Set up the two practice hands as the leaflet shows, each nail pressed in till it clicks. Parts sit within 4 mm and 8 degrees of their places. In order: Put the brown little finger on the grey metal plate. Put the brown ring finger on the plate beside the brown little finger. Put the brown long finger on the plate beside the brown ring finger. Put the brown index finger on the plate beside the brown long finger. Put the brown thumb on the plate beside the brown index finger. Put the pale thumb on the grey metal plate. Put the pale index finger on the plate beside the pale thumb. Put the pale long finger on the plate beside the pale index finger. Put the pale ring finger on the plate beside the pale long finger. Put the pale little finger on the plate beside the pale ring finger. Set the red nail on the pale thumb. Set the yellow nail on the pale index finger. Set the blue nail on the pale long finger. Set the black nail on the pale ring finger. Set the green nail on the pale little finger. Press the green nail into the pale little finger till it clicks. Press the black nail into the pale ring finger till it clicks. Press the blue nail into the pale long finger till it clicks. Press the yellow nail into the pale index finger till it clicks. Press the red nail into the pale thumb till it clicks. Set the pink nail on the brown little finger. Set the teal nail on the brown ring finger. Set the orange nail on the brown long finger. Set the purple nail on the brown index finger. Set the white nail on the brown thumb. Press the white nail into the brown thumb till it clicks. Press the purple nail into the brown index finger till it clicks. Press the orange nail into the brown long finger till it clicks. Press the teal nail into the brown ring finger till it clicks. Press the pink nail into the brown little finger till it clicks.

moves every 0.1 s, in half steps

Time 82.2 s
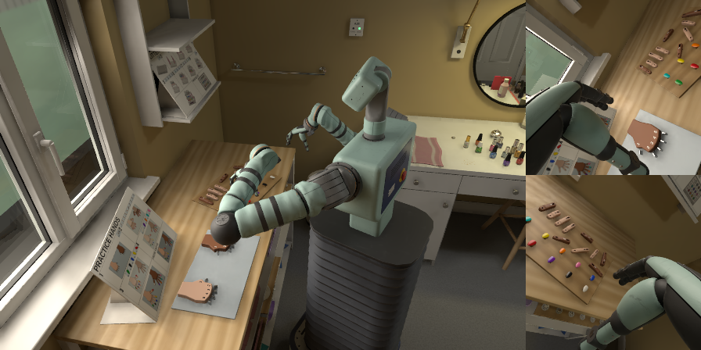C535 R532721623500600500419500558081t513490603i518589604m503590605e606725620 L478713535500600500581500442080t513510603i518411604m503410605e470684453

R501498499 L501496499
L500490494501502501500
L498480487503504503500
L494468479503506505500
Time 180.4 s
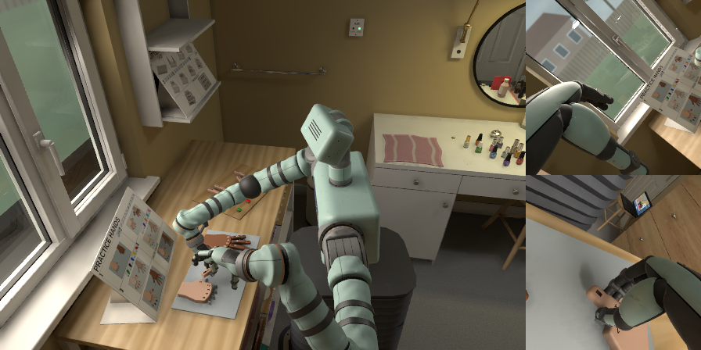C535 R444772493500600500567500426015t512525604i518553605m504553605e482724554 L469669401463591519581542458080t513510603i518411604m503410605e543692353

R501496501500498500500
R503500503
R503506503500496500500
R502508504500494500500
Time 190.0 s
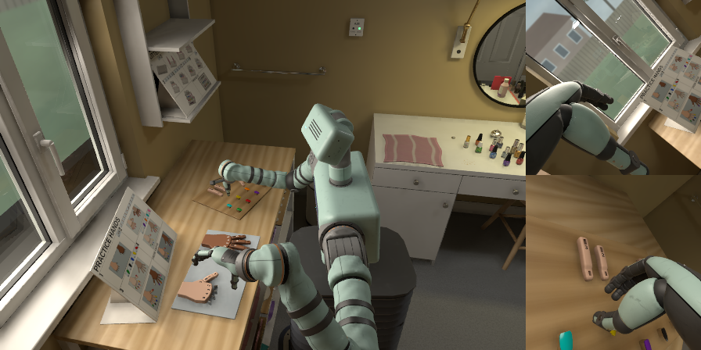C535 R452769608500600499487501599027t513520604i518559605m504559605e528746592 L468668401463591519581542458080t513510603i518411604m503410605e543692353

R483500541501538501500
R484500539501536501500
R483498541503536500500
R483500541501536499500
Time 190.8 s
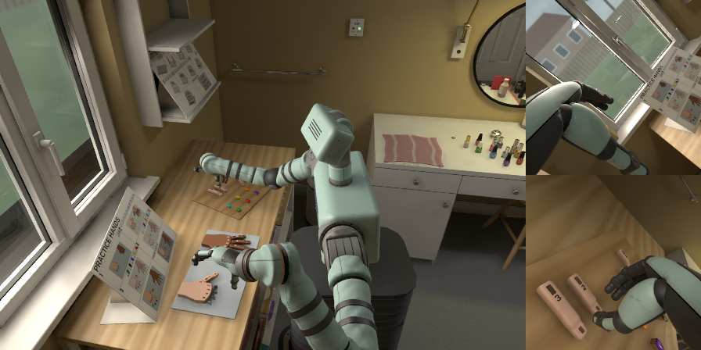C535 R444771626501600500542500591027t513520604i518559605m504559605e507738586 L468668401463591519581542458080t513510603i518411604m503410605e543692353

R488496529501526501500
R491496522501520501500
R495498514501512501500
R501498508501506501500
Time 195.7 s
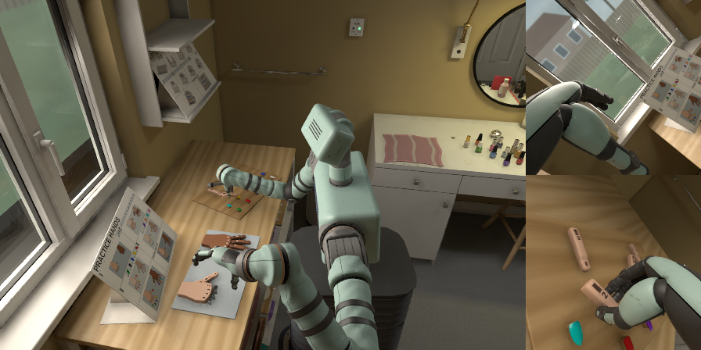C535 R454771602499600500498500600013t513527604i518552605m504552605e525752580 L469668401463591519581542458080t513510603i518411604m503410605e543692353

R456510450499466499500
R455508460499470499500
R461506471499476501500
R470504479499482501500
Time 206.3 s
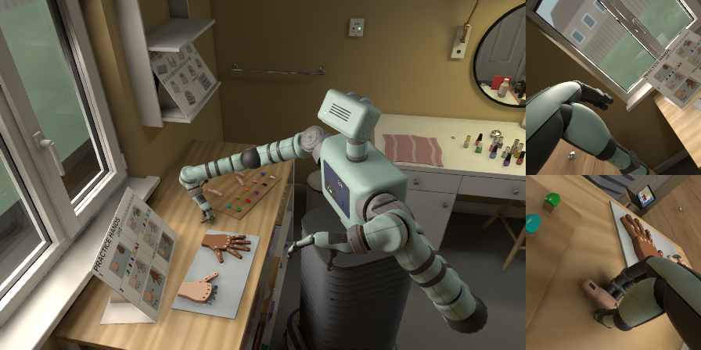C535 R431783577500600500559500419019t513524605i518555605m504556605e484721600 L522668409458591505590542489080t513510603i518411604m503410605e609692389

Rt500504500i500495500m500495500
Rt500504500i500495500m500495500
Rt499500500i500499500m500495500
Rt500503499i500498499m500499499
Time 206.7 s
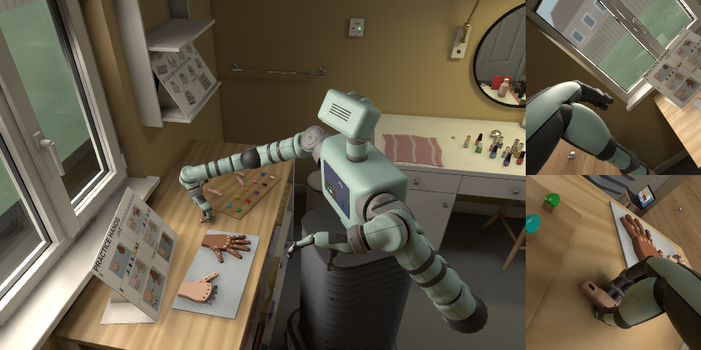C535 R431783577500600500559500419015t513524605i518552606m504552606e484721600 L522668409458591505590542489080t513510603i518411604m503410605e609692389

Rt500508497i500496498m500499498
Rt501513496i500493498m500498498
hold
Rm500496499
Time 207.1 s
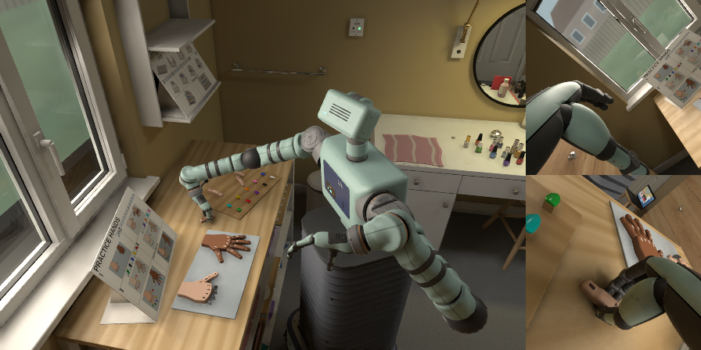C535 R431783577500600500559500419013t513527604i518552605m503553605e484721600 L522668409458591505590542489080t513510603i518411604m503410605e609692389

Rt501510497
hold
hold
R501482501
R501466499
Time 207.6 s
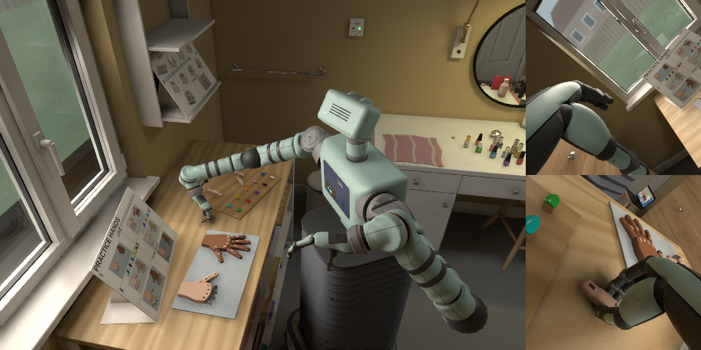C535 R431781577500600500559500419013t513526604i518552605m503552605e484720601 L522669409458591505590542489080t513510603i518411604m503410605e609692389

R506454487500506500500
R510444471500512500500
R518452444500518500500
R525466415500524500500
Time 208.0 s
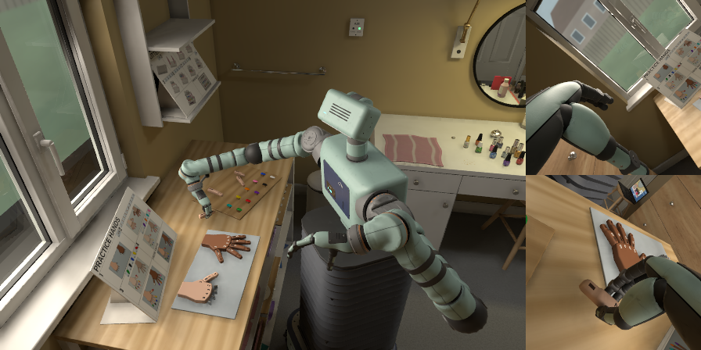C535 R433771570499600501552501414013t513527604i518552605m503552605e487719608 L522668409458591505590542489080t513510603i518411604m503410605e609692389

R528478402499526499500
R530486396497526500500
R529492395497526500500
R529496395497526500500
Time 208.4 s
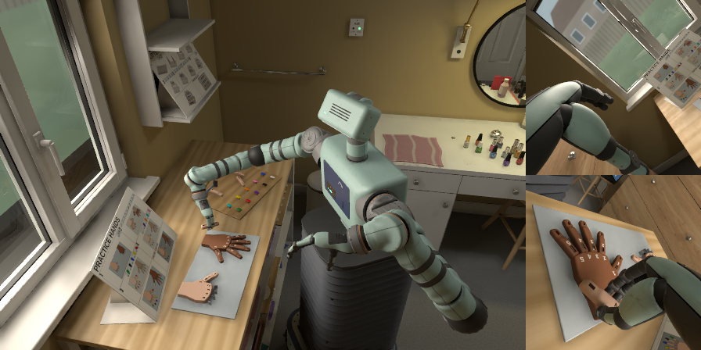C535 R439768547500600502534502406013t513527604i518552605m503552605e489723607 L522669408458591505590542489080t513510603i518411604m503410605e609692389

R529500395497526500500
R530502396497526500500
R529504398497526500500
R528506399497526500500
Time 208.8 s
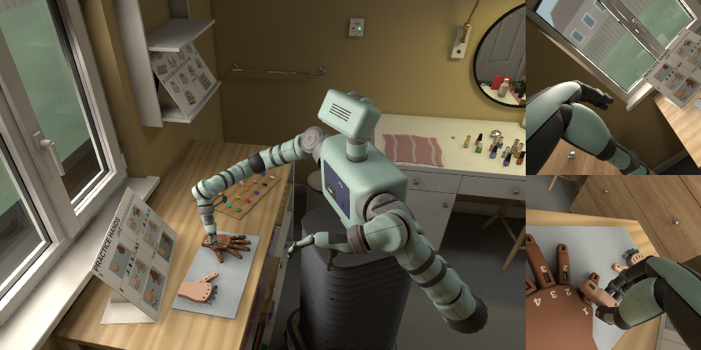C535 R445769524500600501514501401013t513527604i518552605m503552605e488728599 L522669408458591505590542489080t513510603i518411604m503410605e609692389

R524506412497522500500
R521506428499518501500
R515506447499514501500
R511504467499510501500
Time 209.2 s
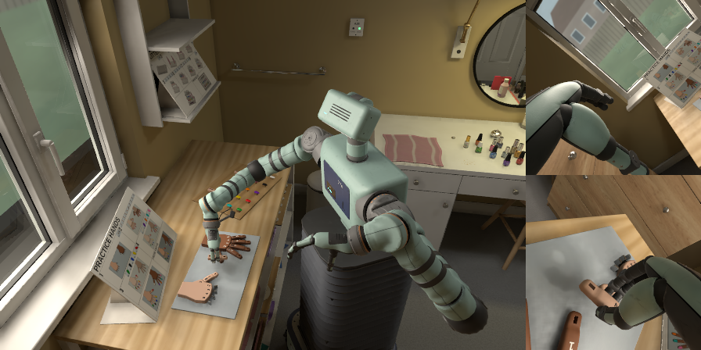C535 R449771507500600501500501400013t513527604i518552605m503552605e487731591 L522669408458591505590542489080t513510603i518411604m503410605e609692389

R506500484
hold
hold
hold
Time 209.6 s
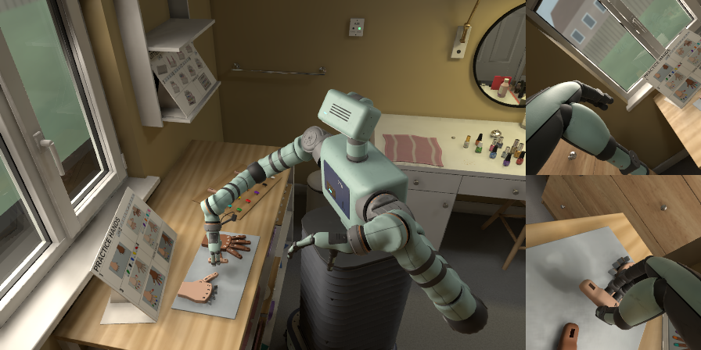C535 R450772505500600500498500400013t513527604i518552605m503552605e487732589 L522669408458591505590542489080t513510603i518411604m503410605e609692389

B500500505
B500500519
B499501536
B499501547
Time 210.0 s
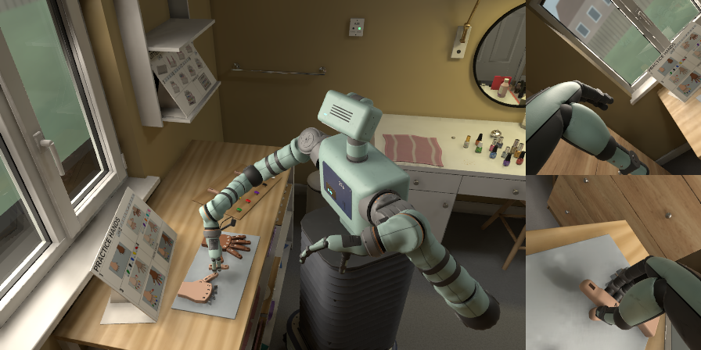C535 R452772495500600500506500400013t513527604i518552605m503552605e484732584 L531668404458591502591542496080t513510603i518411604m503410605e617692391

B499501548
Ri499492497 B499501539
B500500522
hold
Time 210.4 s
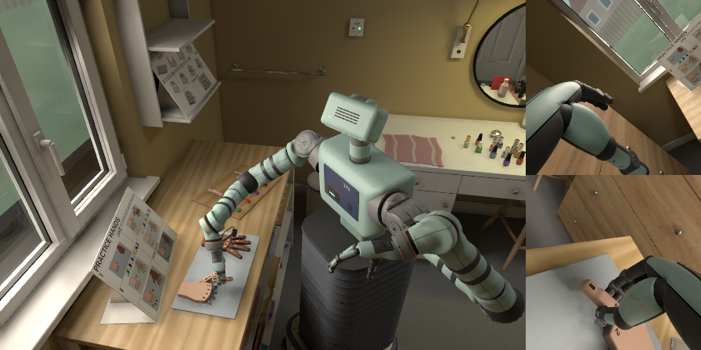C535 R456771482499600500516501401013t513526604i517552605m503552605e478732572 L544669400458591498590542505080t513510603i518411604m503410605e632692396

hold
hold
hold
hold
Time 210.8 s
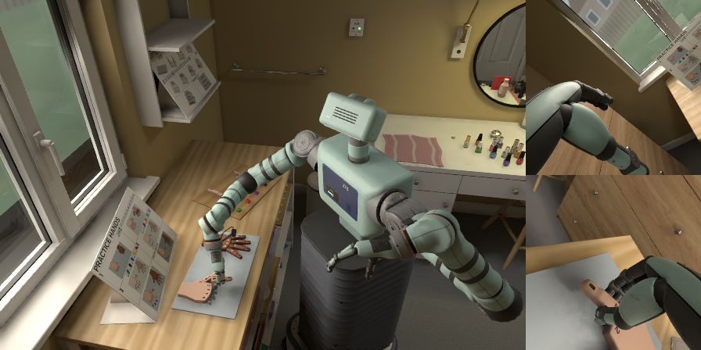C535 R455772483500600500515500401013t513526604i517552605m503552605e478732572 L543669400458591498591542504080t513510603i518411604m503410605e632692396

hold
hold
hold
hold
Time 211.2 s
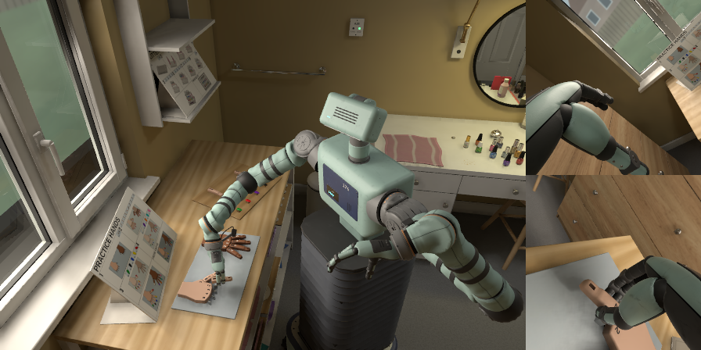C535 R455772483500600500515500401013t513526604i517552605m503552605e478732572 L543669400458591498591542504080t513510603i518411604m503410605e632692396

hold
R502504504
R500510506
R500512506497500500500
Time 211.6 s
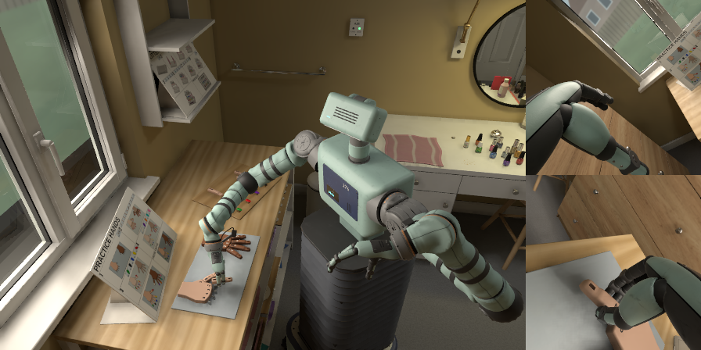C535 R455774483500600500515500401013t513526604i517552605m503552605e478732572 L543669400458591498591542504080t513510603i518411604m503410605e632692396

R500512506
R500514503
R501514501
R500514503
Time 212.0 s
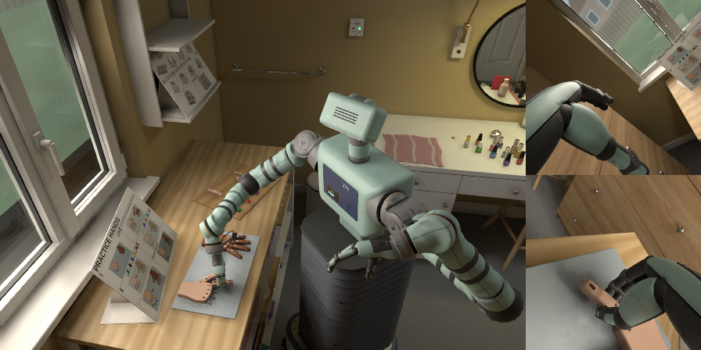C535 R455777483500600499515499401013t513526604i517552605m503552605e480734572 L543669400458591498591542504080t513510603i518411604m503410605e632692396

R500514503
R503512503
R503508503
R500504503
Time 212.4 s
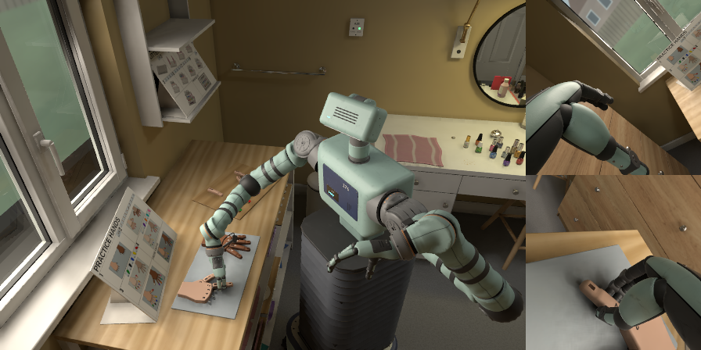C535 R455780483500600499515499401013t513526604i517552605m503552605e481735572 L543669400458591498591542504080t513510603i518411604m503410605e632692396

hold
hold
hold
Rt501505499i500497499m500498499
Rt500501500i500499500m500499500
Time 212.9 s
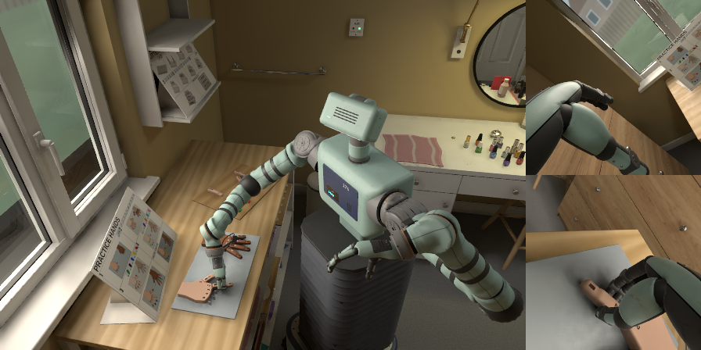C535 R455780483500600499515499401014t513526604i517552605m503552605e481735572 L543669400458591498591542504080t513510603i518411604m503410605e632692396

Rt500499500i500501500m500501500
Rt500499500i500502500m500502500
Rt500498500i500502500m500503500
Rt500497500i500503500m500503500
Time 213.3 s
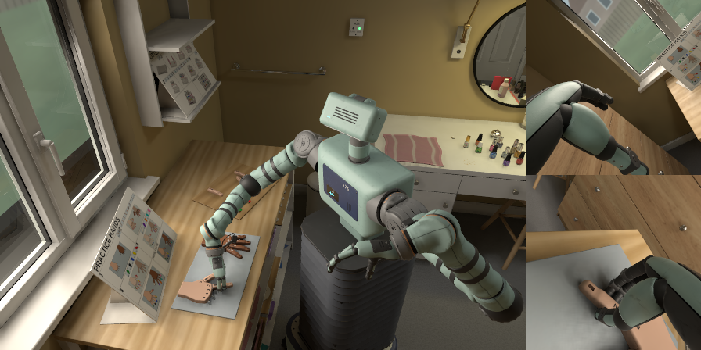C535 R455780484500600499515499401018t513524604i517554605m503555605e481735572 L543669400458591498591542504080t513510603i518411604m503410605e632692396

Ri500503500m500503500
Rt500498500i500503500
Rm500502500
Rt500499500
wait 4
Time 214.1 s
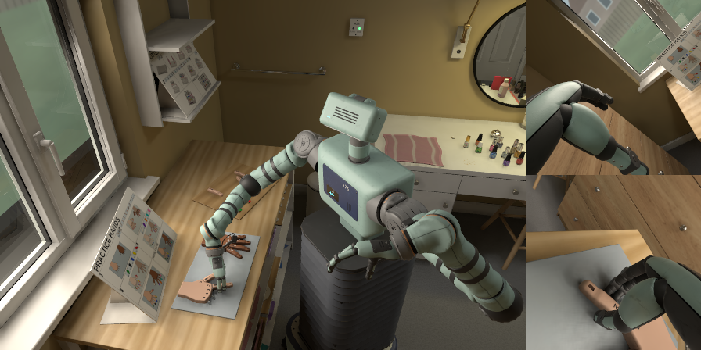C535 R455780484500600499515499401024t512521604i517558605m503558605e481735572 L543669400458591498591542504080t513510603i518411604m503410605e632692396

R501484501
R502468504500502500500
R500456516500504500500
R495450533500506500500
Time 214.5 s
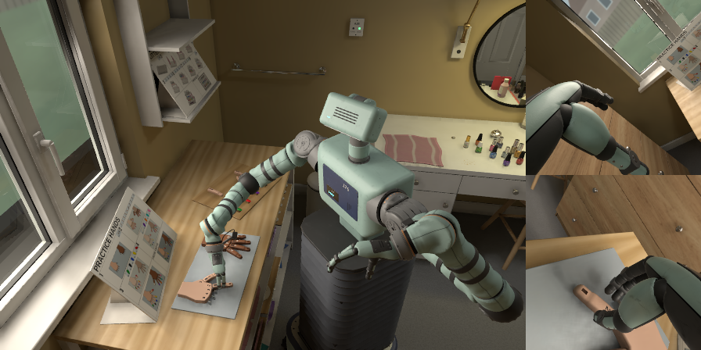C535 R455775485499600499514500401024t512521604i517558605m503558605e479733574 L543669400458591498591542504080t513510603i518411604m503410605e632692396

R491458561500510500500
R488472589501514499500
R486482600500514497500
R485486604499514499500
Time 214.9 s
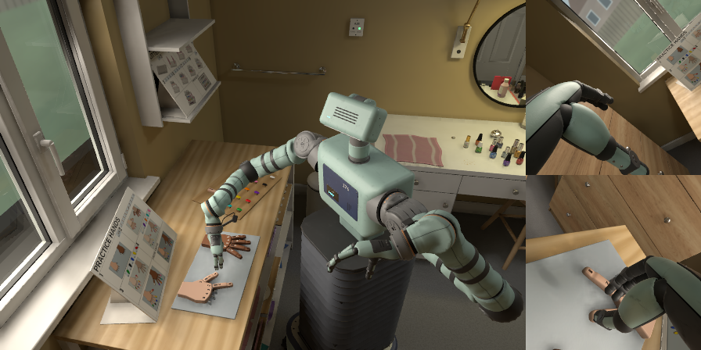C535 R452768502499600499504499400024t512521604i517558605m503558605e480729591 L543669400458591498591542504080t513510603i518411604m503410605e632692396

R485490604500514500500e529484585
R485492604501514499500e533480580
R485494604501516499500e536474577
R485496604501516499500
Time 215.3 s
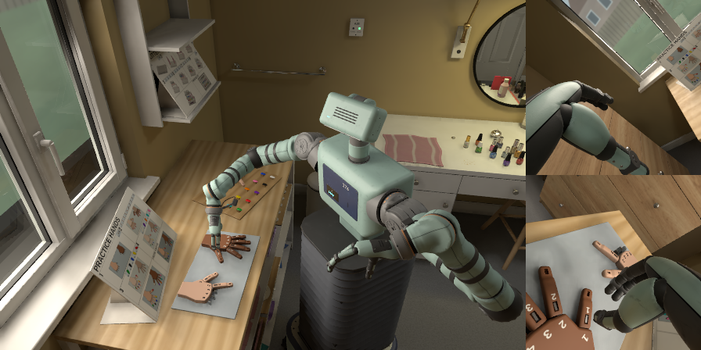C535 R449766525499600499493499400024t512521604i517558605m503558605e488724610 L543668400458591498591542504080t513510603i518411604m503410605e632692396

R487496606501514499500
R487496606500514500500
R485498604500514500500
R486500603501516499500
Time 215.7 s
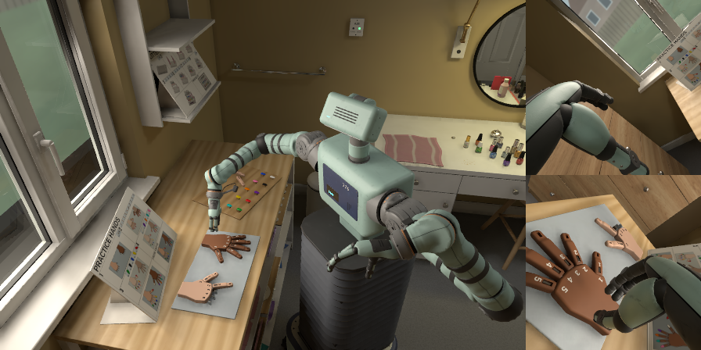C535 R445766548500600499481499402024t512521604i517558605m503558605e497716624 L543668400458591498591542504080t513510603i518411604m503410605e632692396

R486500603503516500500e545476543
R486500603503514500500
R486502603501514499500
R485502604500516500500
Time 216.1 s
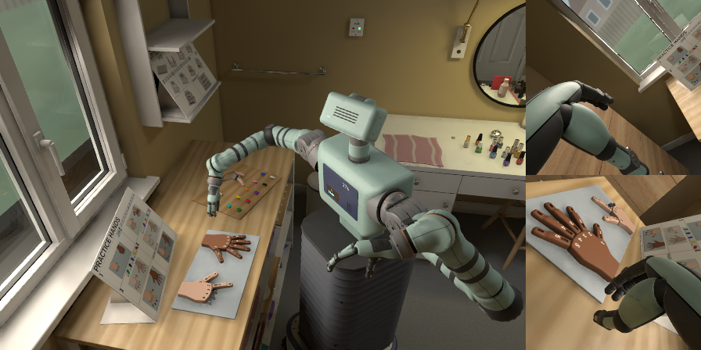C535 R442766571500600499470499405024t512521604i517558605m503558605e507711633 L543668400458591498591542504080t513510603i518411604m503410605e632692396

R486504603501516501500
R486506603503514500500
R486506603501514499500
R485506602501516499500
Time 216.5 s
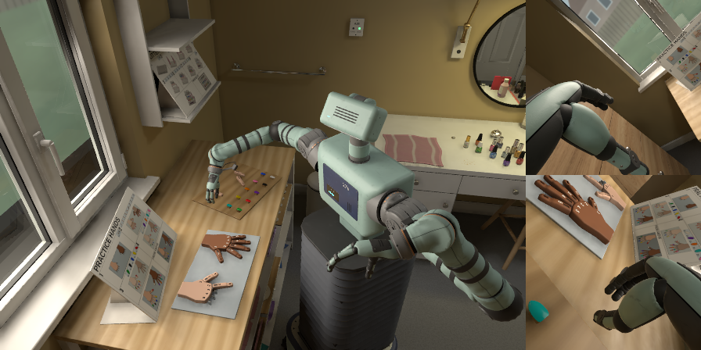C535 R438768594500600499459499409024t512521604i517558605m503558605e513709637 L543668400458591498591542504080t513510603i518411604m503410605e632692396

R486508600501516501500
R487508596501514501500
R490506584501512499500
R492506570501510499500
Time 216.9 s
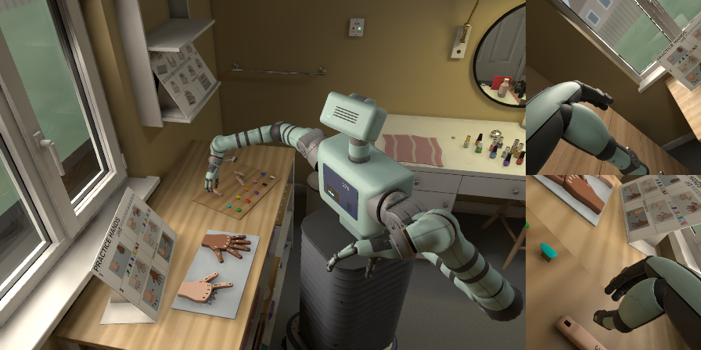C535 R435769615500600499450499414024t512521604i517558605m503558605e515711637 L543668400458591498591542504080t513510603i518411604m503410605e632692396

R495504551503508500500
R496502534503506500500
R498500517
hold
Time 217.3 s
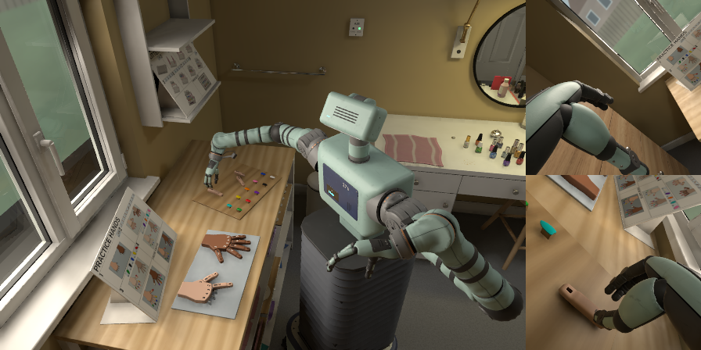C535 R434771624501600500446500416024t512521604i517558605m503558605e514711636 L543668400458591498591542504080t513510603i518411604m503410605e632692396

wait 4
R501496499
hold
hold
hold
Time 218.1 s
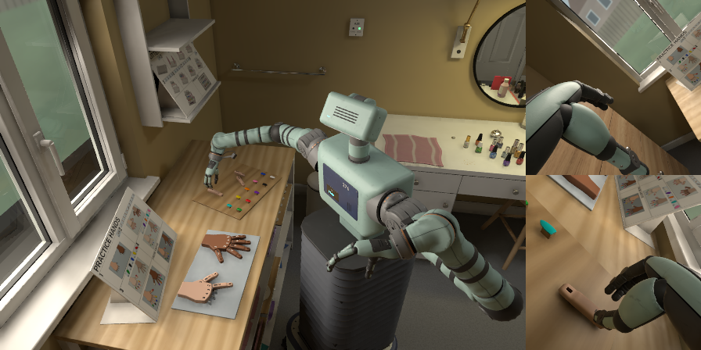C535 R434771623501600500446501416024t512521604i517558605m503558605e514711636 L543668400458591498591542504080t513510603i518411604m503410605e632692396

R504508498499500501500t500497500i500503500m500502500
R504520498
R501528499m500502500
R501534499
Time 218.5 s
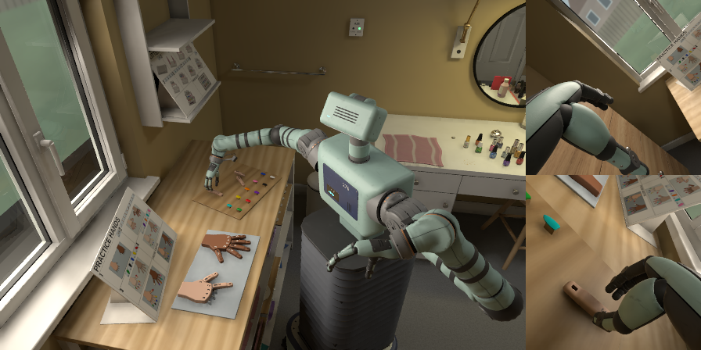C535 R434775623500600500446500416029t512519604i517560605m503560605e514714635 L543668400458591498591542504080t513510603i518411604m503410605e632692396

R503530500
R503520500
R503508500
hold
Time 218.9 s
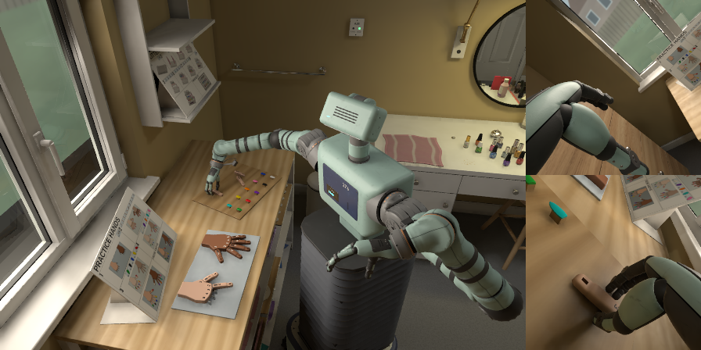C535 R434781623500600500446500416030t512518604i517561605m503561605e513718633 L543668400458591498591542504080t513510603i518411604m503410605e632692396

hold
Rt500503500i500497500m500497500
Rt500506500i500495500m500495500
Ri500495500m500495500
Rt500505500i500495500m500494500
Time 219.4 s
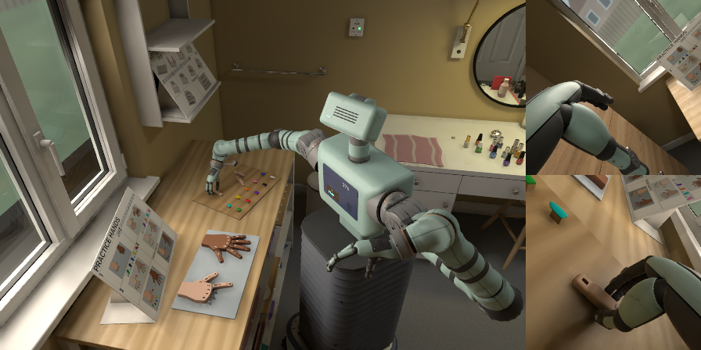C535 R434781623500600500446500416021t512523604i517556605m503556605e513718634 L543668400458591498591542504080t513510603i518411604m503410605e632692396

Rt500504500i500495500m500494500
Rt500504500i500495500m500494500
Rt500499500i500494500m500499500
Rt500504499i500498499m500499499
